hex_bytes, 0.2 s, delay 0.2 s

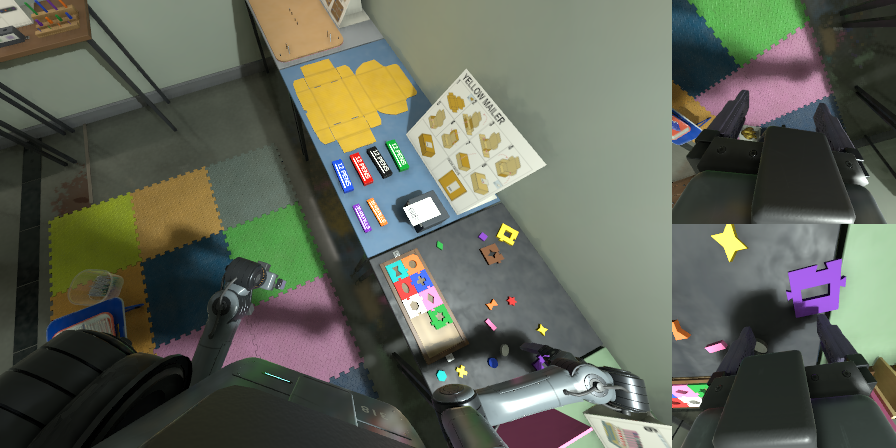R 623 788 -187, -1 100 0, 50 0 -86, 89. L -228 775 58, 0 100 0, 96 0 -29, 94. Base. Camera 834, 0 95 31, 100 0 0

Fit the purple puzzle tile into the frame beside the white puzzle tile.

8778B682B8068047D80DC800800800800800800000800800800
